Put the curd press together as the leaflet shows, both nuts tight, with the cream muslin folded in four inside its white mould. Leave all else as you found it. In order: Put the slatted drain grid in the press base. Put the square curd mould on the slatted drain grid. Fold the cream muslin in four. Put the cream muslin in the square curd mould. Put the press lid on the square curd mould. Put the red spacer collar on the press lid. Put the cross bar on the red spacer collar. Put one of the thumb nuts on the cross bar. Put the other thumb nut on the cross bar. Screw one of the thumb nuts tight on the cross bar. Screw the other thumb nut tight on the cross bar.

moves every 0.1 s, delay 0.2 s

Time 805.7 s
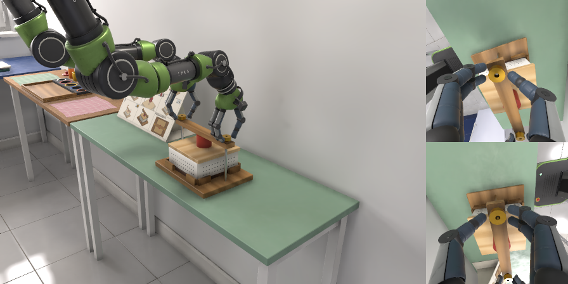C523 R507611530497600498417496444029t500476646i512523646m488523647e439545455 L469610578497600499597503524030t500524645i512477647m488476646e379546531

R499499499500520500500t500505498i500498499m500496498 L499500498500520500500t500498498i500500499m500500499
R499499499500530500500t500509496i500495498m500493497 L498500498500530500500t500494497i500504498m500502499
R499499499500545500500 L499500499500545500500m500503499
R499499498500559500500t500507498i500496499m500494498 L498499499500558500500m500503499
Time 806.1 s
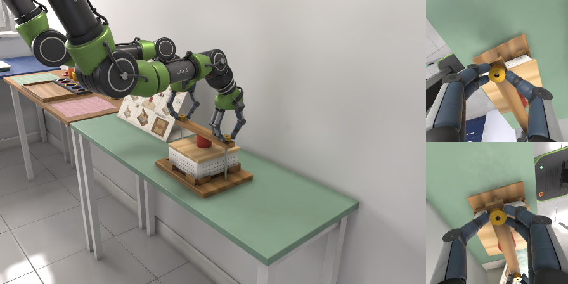C523 R507611530496600499406496466022t500480645i512519646m488519647e439545457 L469611578496600500600504500023t500521644i512481646m488481646e379545533

R499498498500568499500t500507498i500495499m500494498 L498499498499568500500t500494499m500503499
R499498498499573499500t500508498m500493498 L498498498499573500500t500493498i500504499
R499498498499574499500t500509497i500494498m500492498 L498499498499575500500t500492498i500505499m500504499
R499498498499575499500 L498499498499575500500
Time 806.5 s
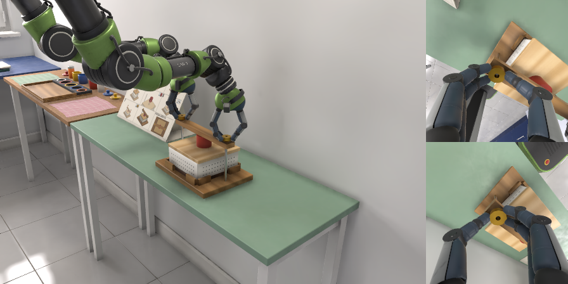C523 R507611530495600502404495527021t500480645i512519646m488519647e442541464 L469611578496600503581505442021t500521644i512482646m488483645e385541539

R499498499499574500500t500509497 L498498498499575500500t500492498
R499498499499575500500 L497498498499574501500i500506498m500504499
R499498499500574500500 L497498498499574500500
R498498498501572500500 L497498499500572500500
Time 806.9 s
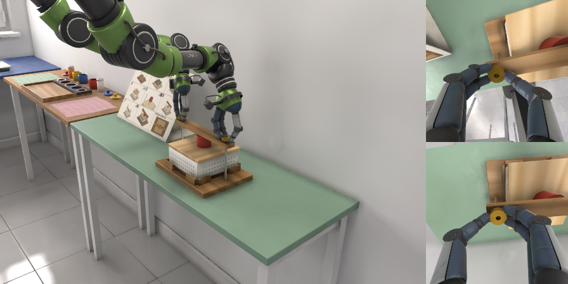C523 R507611530498600504454495588021t500480645i512519646m488518647e450531476 L469611578500600505513505401020t500520644i512482646m488483645e397531546

R498497498501560500500 L497498499500560500500
R499499499500496500500 L499499499500496500500
hold
hold
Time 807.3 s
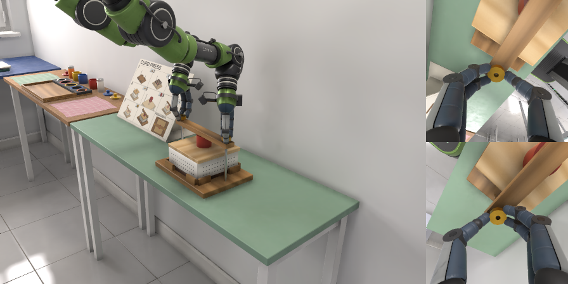C523 R507611530502600505505495600020t500480645i512519646m488517646e457522481 L468611578503600504461505408021t500520645i512482646m488484645e406521549

Rm500495498
L499499499500496500500
Rt500508497m500496498 Lt500494498i500505498
R499498499500498500500t500503499i500498499m500498499 L499498499500497500500t500497499i500502499m500501499
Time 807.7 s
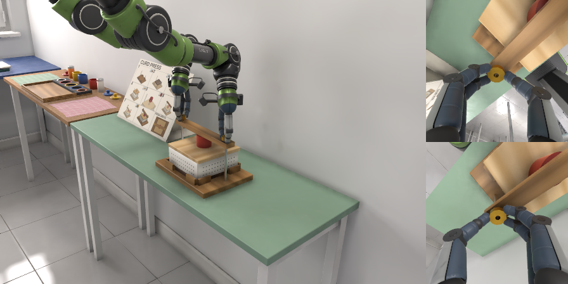C523 R507611530501600505489495599020t500481645i512519646m488517646e455525480 L468611578502600505476505403020t500520645i512482646m488483645e402525549

R499498499500496500500t500499500i500501500m500501500 L499498499500496500500t500501500i500499500m500499500
R499495498499491500500t500498500i500502500m500502500 L499495499499491500500t500502500i500498500m500498500
R499493498499486501500t500497500i500503500m500503500 L498493499499487500500t500503500i500497500m500497500
R499492498499479501500t500496500i500504500m500504500 L498492498499479500500t500504500i500496500m500496500
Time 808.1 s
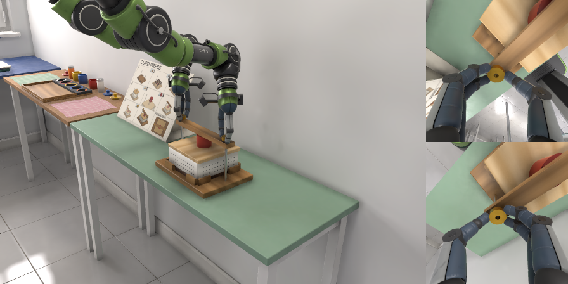C523 R507610530500600504483496598024t500478645i512521646m488519646e454526479 L469610578501600504482504402024t500522645i512480646m488481646e402526548

R499492498499471501500t500494500i500506500m500508500 L498492498499471500500t500506500i500494500m500494500
R499494498500461500500i500504500 L499494498500461500500m500495501
R499496498500453500500 L500496499500453500500m500496501
R500498499500447499500 L500498499500447500500
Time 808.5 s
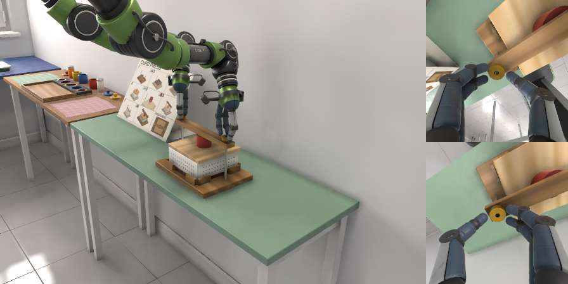C523 R507609530498600503458496591035t500473645i512526646m488525646e450530476 L468609578500600504508504400034t500527645i512475646m488476646e397531547

R500498499500445499500 L500498499500444499500i500499500m500498500
R500499499500444499500 L500498499500443499500
R500499499500444499500 L500498499500444499500m500499500
R500501499500450499500i500501500 L500501499500451499500
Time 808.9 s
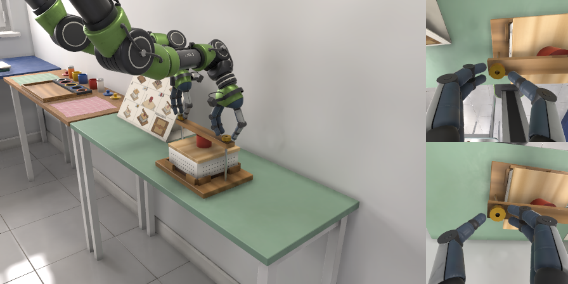C523 R507608530496600502415496552037t500472645i512526646m488527646e444538468 L469608578497600503563504422037t500528645i512474646m488473646e388538541

R500503499501459499500 L500503499500459499500
R500505499501471499500 L500506499500471499500
R500506499501480500500 L500506499500480499500
L500505499
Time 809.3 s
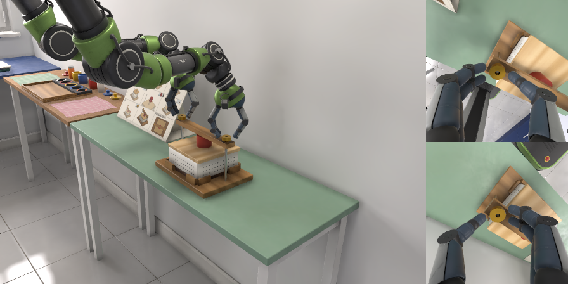C523 R507609530496600500400496505038t500472645i512527646m488527646e440543462 L469609578496600501592504461038t500528645i512473646m488473646e382543537

R499503499500495500500
R499501499
hold
hold
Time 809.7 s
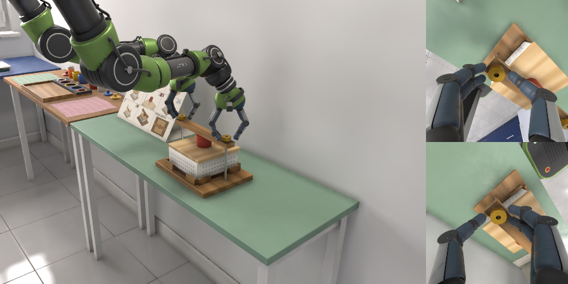C523 R507610530496600500400496496038t500472645i512527646m488527646e440543460 L469610578497600501595503469038t500528645i512473646m488473646e381543536

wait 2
R499499499500503500500t500506500i500494500m500494500 L499499499500502500500t500495500i500506500m500506500
R499499499500506500500t500511500i500489500m500488500 L499499499500505500500t500489500i500511500m500511500
R499499499500509500500t500511500i500489500 L499499499500509500500i500511500m500512500
R499499499501512499500t500502500i500499500m500499500 L499499499500513500500t500499500i500501500m500501500
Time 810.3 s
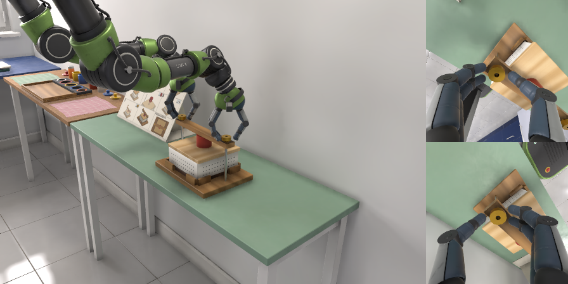C523 R507610530496600500400496497032t500475645i512525646m488525646e440543461 L469610578497600501595503468033t500525645i512476646m488476646e382543536

R498499499500520500500t500503498i500499499m500498498 L498499499500520501500t500497499i500501499m500501499
R498500499500529500500t500507496i500496498m500495497 L498499499500529501500t500493497i500503498m500503498
R498499499500544500500t500508497i500495498m500494498 L498499499500544501500t500492497i500505498m500505498
R498499499500557500500i500496499 L498499499499558500500t500490497i500506498m500506498
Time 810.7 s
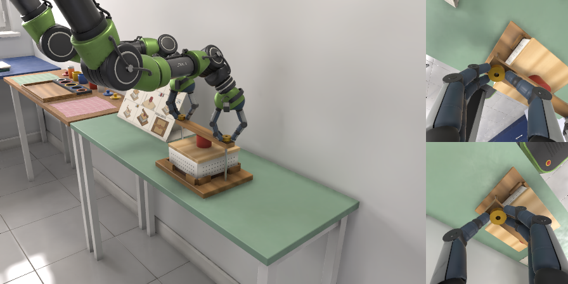C523 R507611530496600501401496513023t500480645i512519646m488520646e441542463 L469610578497600502589504454024t500522645i512481646m488481646e384542538

R498498499500567500500t500505499i500498500 L498498499499567500500
R499498499499571500500t500506499i500497500 L498498500499571500500t500492498i500508498m500503500
R499498499499573500500t500507498i500496499m500494499 L498498499499573500500m500502500
R499498499499570500500t500508498 L498498500499571500500
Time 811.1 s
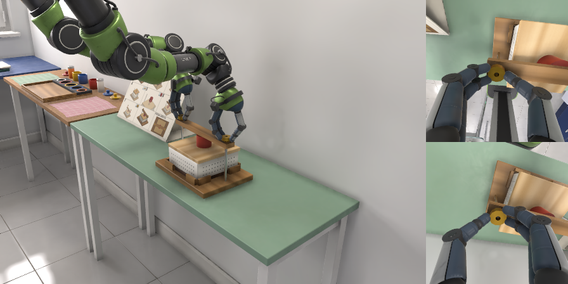C523 R507611530497600504433495574021t500480645i512518646m488519646e447535472 L468611578498600504538505407020t500520645i512481646m488485645e393534544

R499499500500482500500t500509497i500495498m500493498 L501499499500482500500t500491497i500510497
hold
Ri500496499
Li500507498m500502499
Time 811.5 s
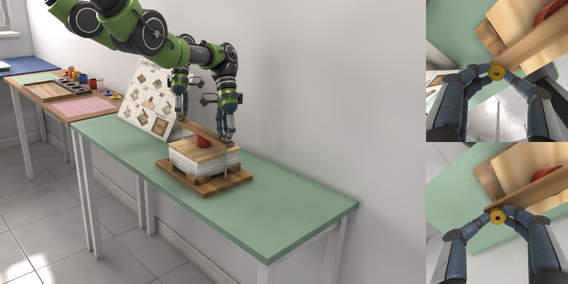C523 R507611530499600505467495594021t500480645i512516645m488518646e450530476 L468611578500600505498505400020t500520645i512482646m488485645e397530547

hold
R500499500500495500500t500505499i500498499m500496499 L500499500500496499500t500496499i500505499m500502500
R500499499500496500500t500501500i500499500m500499500 L500498500500496499500t500499500i500501500m500501500
R500497499500493500500t500499500i500501500m500501500 L500496500499493499500t500502500i500499500m500499500
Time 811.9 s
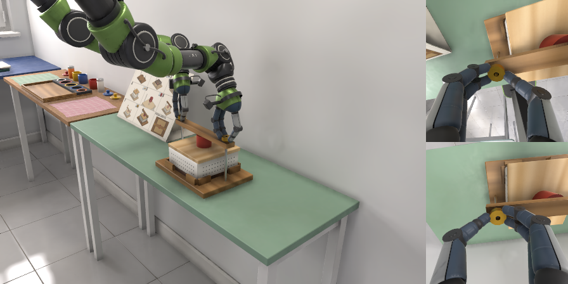C523 R507611530497600504437496577021t500480645i512517646m488519646e447534473 L468611578498600504534505406020t500519645i512481646m488484646e393534545

R500494499499488499500t500497500i500502500m500503500 L501493500499489499500t500503500i500498500m500497500
R500492500499481499500t500496500i500504500m500504500 L501492500499482499500t500504500i500496500m500496500
R500492500499474499500t500494500i500506500m500505500 L500492500499474499500t500506500i500494500m500492500
R500494499499470500500i500506500m500505500 L499493499499469499500t500506500m500493500
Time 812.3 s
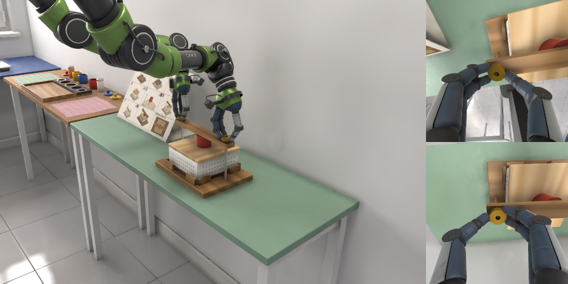C523 R507610530497600503430496572025t500478645i512520646m488521646e446535471 L469610578498600503541504409025t500522645i512479646m488482646e392535544

R499496498500469500500i500505500 L499495499499469499500t500503500m500494500
R500498499500471500500 L499498498500471500500
R500502499500472500500 L500502499500473500500i500499500
R500505500500475500500 L500505499500475500500
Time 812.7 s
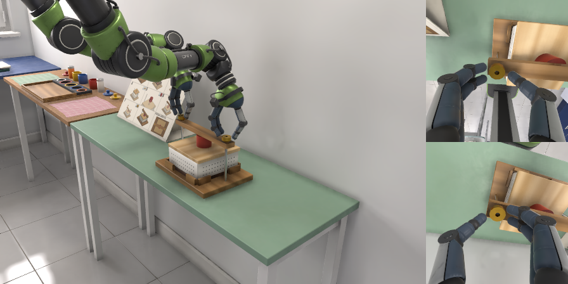C523 R507608530497600501411497546036t500473645i512526646m488526646e443539467 L469608578498600502568502426037t500528645i512474647m488474646e386539541

R500507499500480499500 L500506500500480500500
R499506499501487499500 L500505500500486500500
R499504499501493499500
L499501499
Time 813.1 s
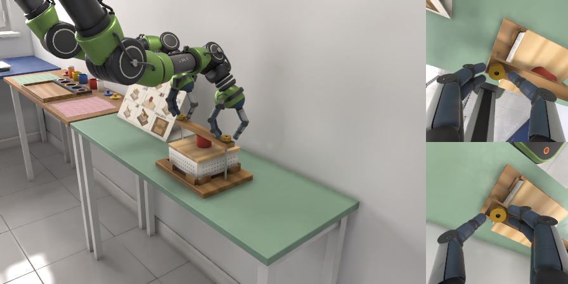C523 R507610530497600500402497522037t500473645i512527646m488527646e441541464 L469610578497600501584503446037t500528645i512473647m488473646e384541539

R499500499500499500500
R499499499
hold
Rt500502500i500498500m500497500 Lt500498500i500503500m500502500
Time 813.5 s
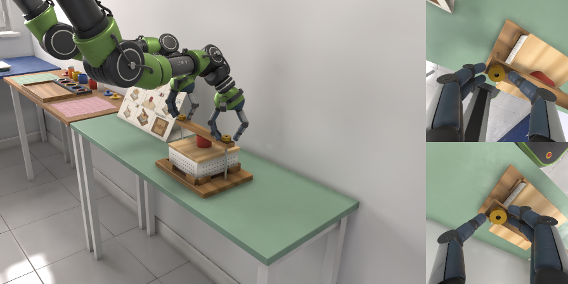C523 R507611530497600500402497518037t500473645i512527646m488527646e441541463 L469610578497600501587503450037t500528645i512473647m488473646e384541538

R499499499500502500500t500511500i500489500m500489500 L499500499500503500500t500489500i500512500m500511500
R499498499500505500500m500488500 L499500498501506500500
R499499499500509500500t500502500i500499500m500499500 L499500499501509500500t500498500i500501500m500501500
R499499499501512500500t500501499i500500499m500498499 L499499499501512500500t500498499i500502499m500500499
R499499499501519500500t500505498i500498499m500495498 L499499499501519500500t500494498i500505498m500502499
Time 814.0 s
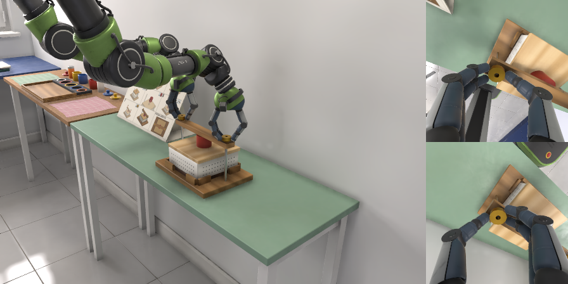C523 R507610530497600500402497520022t500480646i512519646m488520647e441541464 L469610578497600501585503447022t500521646i512481647m488482646e384541539

R499499499501528501500t500508497i500495498m500493497 L499499499501528500500t500491497i500507498m500506499
R499499499500540501500m500494498 L498499499500540500500i500506498m500505499
R499499499500550501500t500508498i500495499m500493498 L497499499500550500500t500491497i500507498m500506499
R498498499499557500500t500506499i500496500m500494499 L497499499500556500500
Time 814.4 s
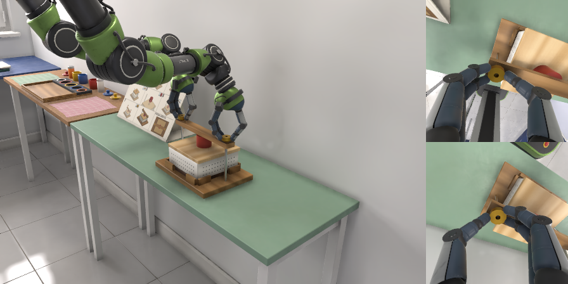C523 R507611530497600502409496542021t500481644i512518645m488519646e443539467 L469611578498600503571504430021t500520645i512482646m488482646e387539541

R498498498499560500500t500505499i500497500m500495499 L497499499500559501500
R498498498499561500500t500506498i500496499m500495499 L498499499500560501500
R498498498499560500500t500507497i500495498m500494498 L498499499499560501500
R499498498500554500500t500508497 L497498499500555500500
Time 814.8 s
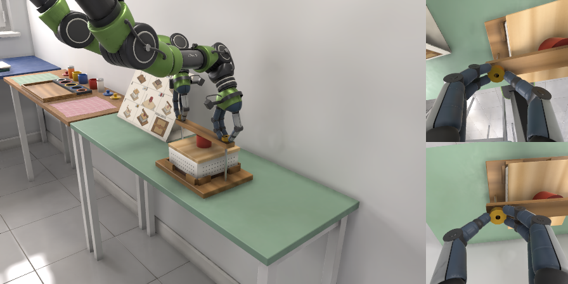C523 R507611530498600504449496586020t500481645i512518646m488519646e450530476 L469611578500600505518505402020t500520645i512482646m488483646e397530547

R499498498501546500500 L497498498500547499500
R499498498501532500500 L497498498501532499500
hold
R499498499
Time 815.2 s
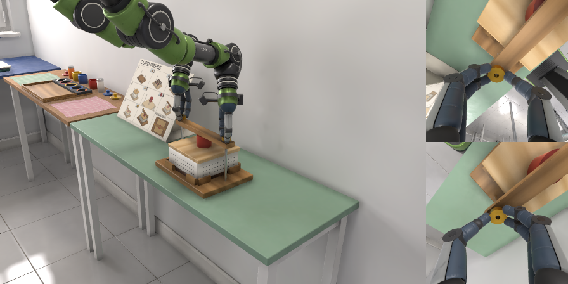C523 R507611530501600504505496600020t500481644i512518646m488518646e457522481 L469611578503600504461505408020t500520645i512482646m488483646e405522549

hold
hold
hold
R499498499501510499500t500511497i500493498m500492498 L498499499500510500500t500489496i500509497m500508497
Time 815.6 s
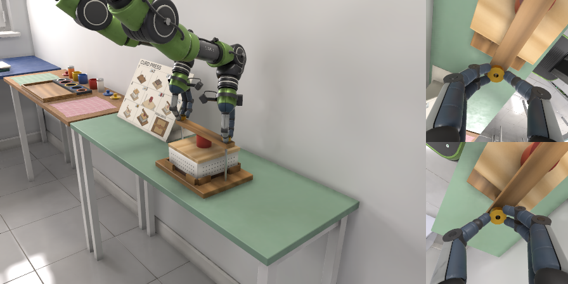C523 R507611530501600504515496599020t500481644i512518646m488518646e458521482 L468611578504600504452505412020t500519645i512482646m488482646e406522549

R499498499502520499500t500520491i500485494m500484494 L498499499501521499500t500480492i500517494m500516494
R499498499503534499500t500528485i500478490m500478490 L498498499502534498500t500473486i500523490m500522490
R499498500503543499500t500528485m500478490 L498498499503543498500t500472486
R499497500503550500500t500528485i500477490m500477490 L499498500503549499500i500523490m500522490
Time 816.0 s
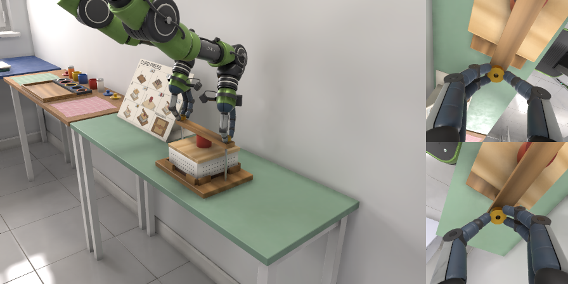C523 R506611530503600505537494593018t500483644i512517645m488517646e459520482 L468611578506600504433507426018t500518644i512483646m488483646e407521549

R499497501502552501500 L499498500503552501500
R499497501502553502500 L500498500502553502500
R500497501500552503500 L500498500501552503500
R500497501499549503500 L500498500500548504500
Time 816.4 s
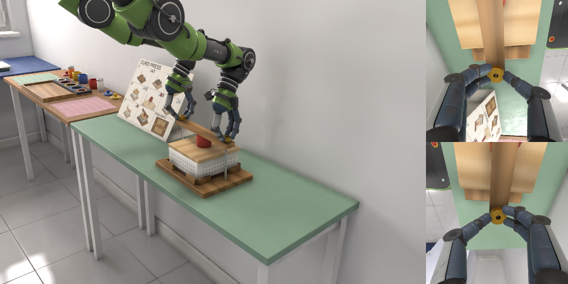C523 R506611530505600505576493565017t500483644i512517645m488517646e463519480 L468611578508600503406508466018t500518644i512483646m488483646e409520545

R500497501499544503500 L500498500500544504500
R500497501499537503500 L500498499500537503500
R500497500500531502500 L499497499500530502500
R500497500501521501500 L499497499500520501500
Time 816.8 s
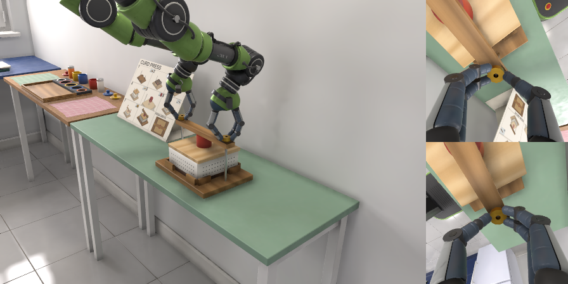C523 R506611530504600500598496520017t500482644i512517645m488517646e465520477 L468611578504600499401504515018t500518644i512483646m488484645e411520543

hold
R498498498500498500500 L498498498500498500500
hold
hold
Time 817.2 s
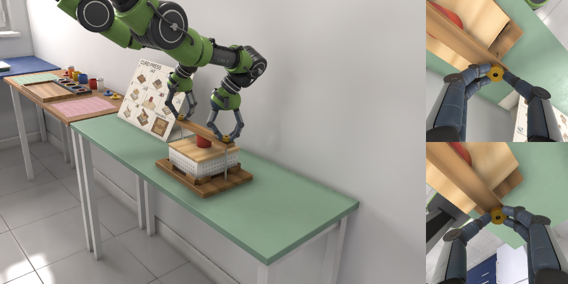C523 R506611530503600499600497505017t500483644i512517645m488517646e464523475 L468611579503600499404503528018t500518644i512482646m488484645e410522541

Lt500474487
hold
L498498498500502500500
R498497498501505500500 L498498498500507500500
R498497498501511500500 L498497498501513500500
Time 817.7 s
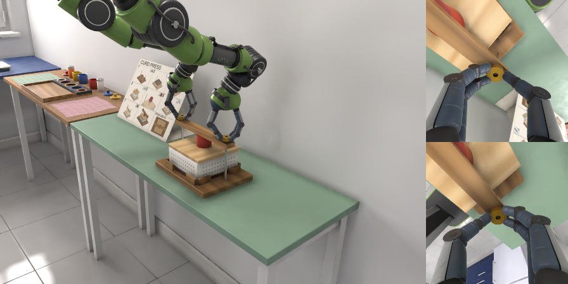C523 R506611530503600499600497508017t500483644i512517645m488517646e464521476 L468611579503600499403503525018t500518644i512482646m488484645e410521542

R499496498501516500500 L499497498501517499500
R499496498501517500500t500523490i500481493m500482493 L499497498501519500500
R498496498501513500500t500522490i500482492 L498497498500515500500
Rt500525488i500480491m500480492 Li500526489m500519491
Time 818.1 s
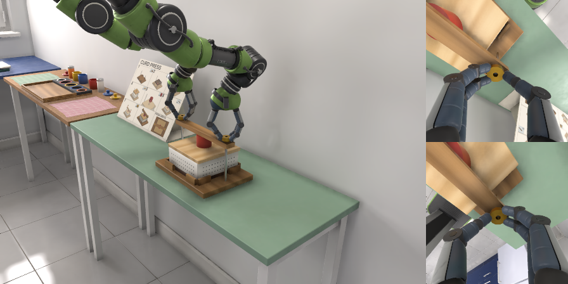C523 R506611530503600499600497494017t500482644i512517645m488517646e462525472 L468611579504600499408504538018t500518644i512481647m488485645e407525540

R498497498t500528486i500477490m500477491
R498497499500501500500 L498497497t500475488m500516492
hold
hold
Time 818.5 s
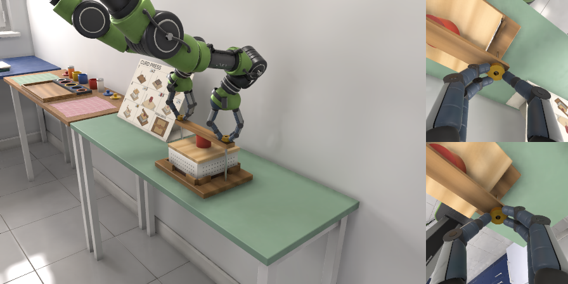C523 R506611530503600500599497488017t500482644i512517645m488517646e461527471 L468611579503600498411503545016t500517644i512481647m488487645e406526539

Lt500476489m500515493
R499497498500507500500 L498497497500507500500
R499497498500519500500 L499497498500518499500
R499497499501530500500 L499497498500530499500
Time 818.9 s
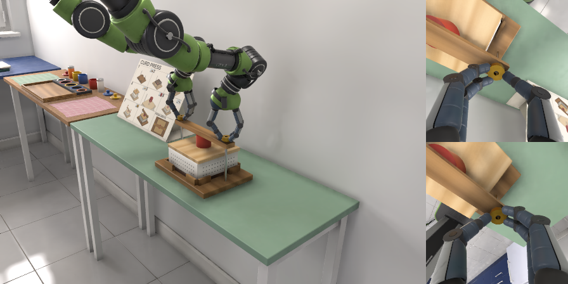C523 R506611530503600499599497485017t500482644i512517645m488517646e461527471 L468611579503600498412503548016t500518644i512481647m488488645e406526539

R499497499501536500500 L499497497501536500500
R499497498501532500500 L499497497501533500500t500477490m500511495
R499497498501522500500t500527487i500478490m500478491 L498498497501522500500i500527488m500507496
Lt500478490m500503498
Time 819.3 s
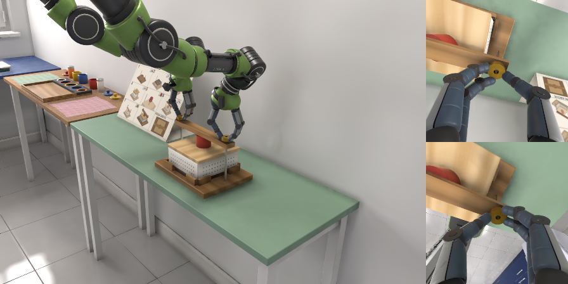C523 R506611530503600498589497455017t500482644i512516645m488517646e458532466 L469611579503600498431504572014t500517644i512479647m488493643e401532535

L498498498500505500500t500482493i500527489m500503500
R499497499500501500500 Lt500485494i500524491m500501501
Lt500486495i500523491m500500501
L497499498t500488496i500521492m500498501
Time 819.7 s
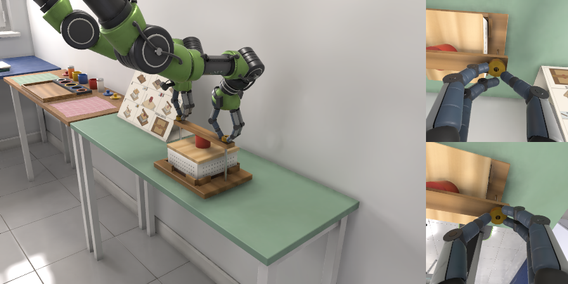C523 R506611530503600498585497447017t500482644i512516645m488517646e457534465 L469610579502600497438504579009t500515644i512479648m488499641e400533534

Lt500490496i500520492m500496501
R499497498500502500500 Lt500492498i500518494m500495502
R499497498500512500500 Lt500493498i500517494m500495502
R499497498501524500500 L498499498i500519493
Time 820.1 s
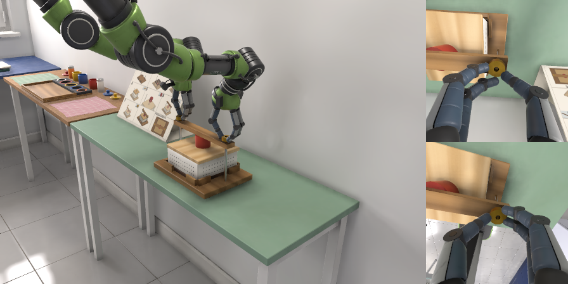C523 R506611530503600498585497447017t500482644i512516645m488517646e457534465 L469610579503600498439504579011t500515644i512479648m488495642e400533534

R499497498501534500500 Lt500493498
R499497498501537500500
R499497498500528500500t500526487i500479490m500480491 Li500518493
Lt500493498m500499500
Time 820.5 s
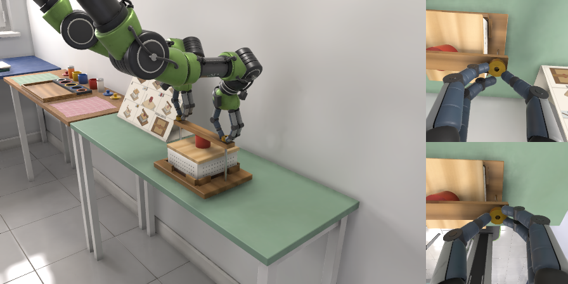C523 R506611530502600498566497425017t500482644i512516645m488517646e453538461 L469610579502600498439503579013t500516645i512479648m488492643e400533534

Lt500494498
hold
hold
hold
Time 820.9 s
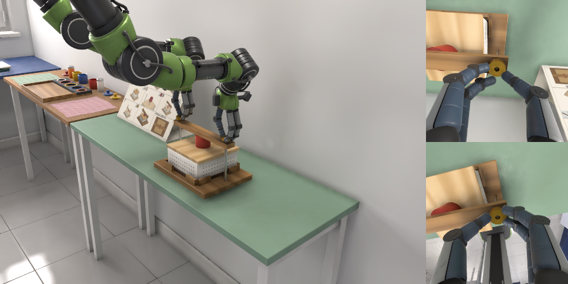C523 R506611530502600497555497416017t500482644i512516645m488517646e451539460 L469610579502600498439503579014t500516645i512480647m488492643e400533534

R499497498500513500500 Lt500491497i500519493m500502500
R499497498500525500500
R500497498500535500500
R500497498501537500500 L498499499
R499497498501528499500
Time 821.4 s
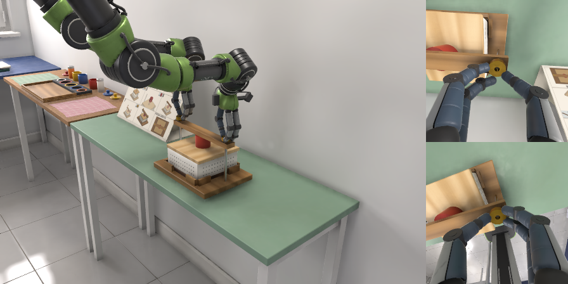C523 R506611530501600497537496407017t500482644i512516645m488517646e449541458 L469610579502600498439503579013t500516645i512480647m488493643e400533534

Lt500493498i500517494m500499500
R499497498
R499497498500503500500
Lm500499500
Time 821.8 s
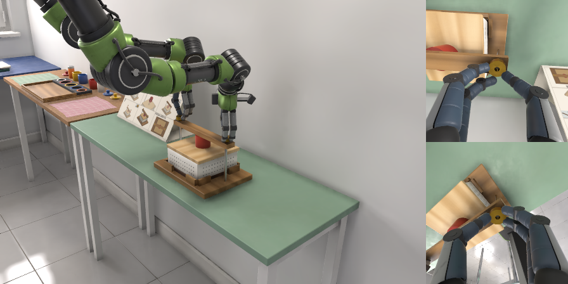C523 R507611530500600497515497401017t500482644i512516645m488517646e445543456 L469610579502600498439503579013t500516645i512480647m488493643e400533534

hold
hold
R499497498500511500500
R499497498500522500500 Li500518493
R499497497500531500500
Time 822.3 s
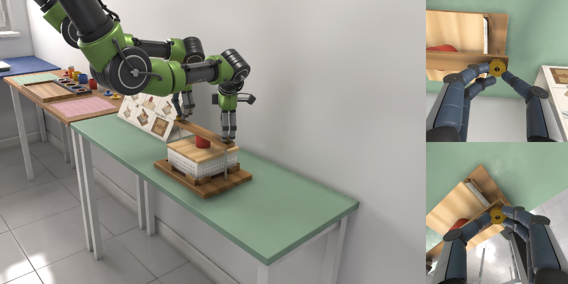C523 R507611530500600497512497401017t500482644i512516645m488517646e445543455 L469610579502600497438503579013t500516645i512480647m488492643e400533534

R499497497500533499500 L498499498
R499497498500525499500
hold
hold
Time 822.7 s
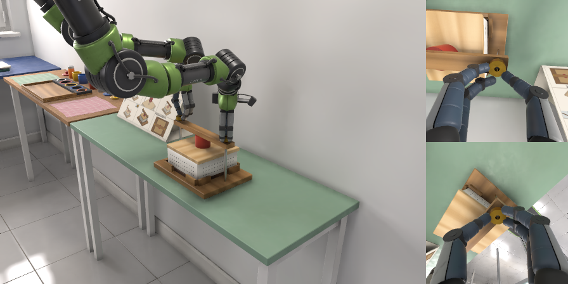C523 R507611530499600497484497401017t500482644i512516645m488517646e442545454 L469610579502600497438503579013t500516645i512480647m488492643e400533534

L498499499
hold
hold
Rt500514494i500489496m500489496 Lt500496499i500509497
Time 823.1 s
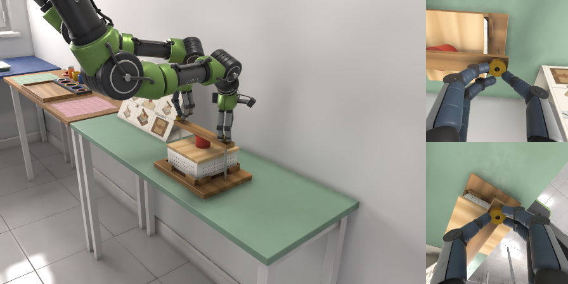C523 R507611530499600497476497403018t500481644i512516645m488517646e441545453 L469610579502600498438503579013t500516645i512480647m488492643e400533534

Rt500501500i500499500m500499500 Lt500501500i500501500
R499496498t500499500i500501500m500501500 Lt500502500i500499500m500498500
Rt500498500i500503500m500502500 Lt500503500i500498500m500497500
Rt500497500i500504500m500503500 Lt500504500i500497499m500495500
Rt500493500i500509500m500509500 L499498499t500508500i500493499m500489501
Rt500489500i500510501m500511500 Lt500513500i500490499m500483502
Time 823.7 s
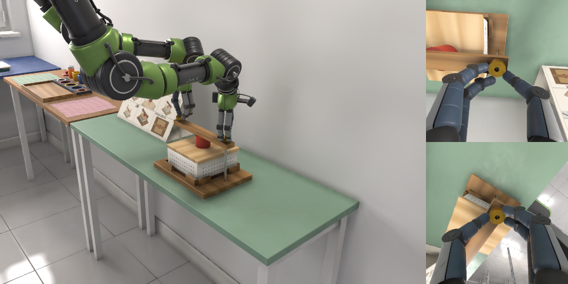C523 R507610530499600497476497403025t500478645i512519646m488520647e441545453 L469610579502600497439503579020t500520645i512477648m488489643e400533534

Rt500493501m500508500 Lt500510500i500494500m500485503
R499500500i500505501 Lt500505500m500489502
hold
hold
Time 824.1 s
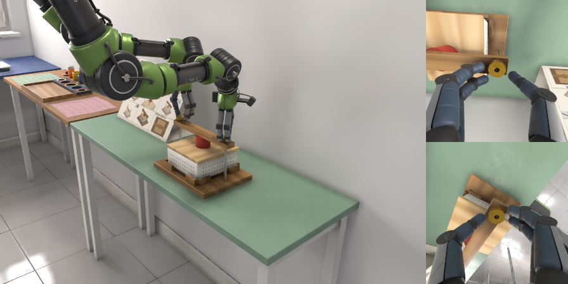C523 R507610530499600497476497403042t500469645i512528646m488529647e441545453 L469610578502600497439504579042t500531645i512469647m488474646e400533534

R499498499
R499492499 L498493499
R499483499 L498483499
R495472497 L495472497
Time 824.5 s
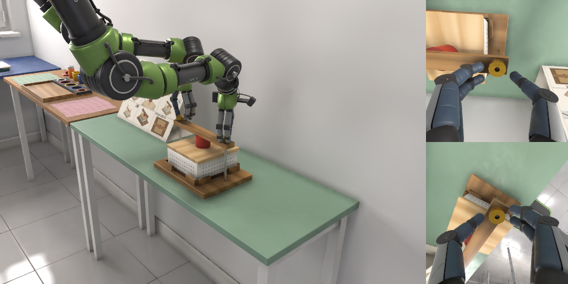C523 R507610530499600497476497403043t500469646i512529647m488530647e441545453 L469610578502600497439504579044t500531645i512469647m488471646e400533534

R489463492 L489462492
R479462484 L479462484
R469468475 L468468476
R460476468 L459477469
